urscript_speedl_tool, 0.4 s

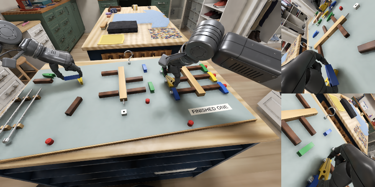R 122 313 387, 12 99 5, -40 1 92, 39, tips 15 10 124, 16 83 126, 6 44 63, -10 41 57, -22 41 51. L -321 314 421, -5 98 19, -97 0 -25, 39, tips 15 -10 124, 15 -83 125, 7 -45 63, -10 -41 57, -22 -41 52. Base. Camera 389, -2 72 69, 100 2 0

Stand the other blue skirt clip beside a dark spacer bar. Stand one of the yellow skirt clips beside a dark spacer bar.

speedl(in_tool([0.125, 0.197, -0.005, 0.14, -0.91, 0.32]), a=5) # right
rq_move(191) # right
set_thumb([0.000, 0.000, 0.000]) # right
set_index([0.000, 0.000, 0.000]) # right
set_middle([0.000, 0.000, 0.000]) # right
set_ring([-0.002, 0.004, -0.004]) # right
set_little([-0.001, 0.004, 0.000]) # right
speedl(in_tool([-0.047, -0.079, 0.004, -0.02, 0.66, -1.01]), a=5) # left
rq_move(193) # left
set_thumb([0.000, 0.000, 0.000]) # left
set_index([0.000, 0.000, 0.000]) # left
set_middle([0.000, 0.000, 0.000]) # left
set_ring([0.000, 0.000, 0.000]) # left
set_little([-0.001, -0.004, -0.003]) # left
set_base([0.000, 0.000, 0.000])
